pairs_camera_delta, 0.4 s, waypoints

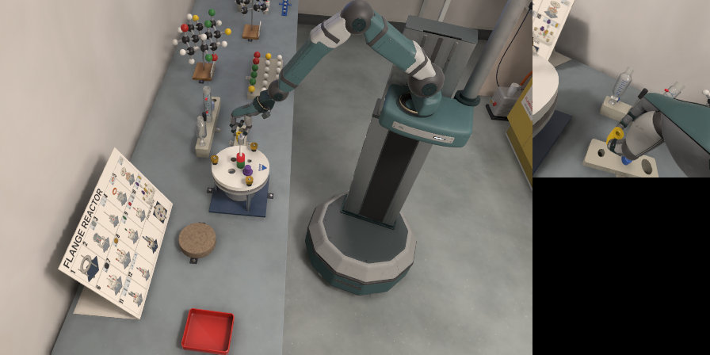R -105 -166 1571, -18 80 57, -94 -31 15, 8, tips 15 30 124, 16 60 125, 7 44 68. Base. Camera 1173, 5 -67 -74

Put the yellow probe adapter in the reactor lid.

position x=+5 y=-67 z=-74 rotation rx=+0.0 ry=+0.1 rz=-0.2 grip=-8 thumb thumb_x=+1 thumb_y=+10 thumb_z=-3 index index_x=+1 index_y=-9 index_z=-3 middle middle_x=+0 middle_y=+0 middle_z=-4 | base forward=+0 left=+0 turn_left=+0.0
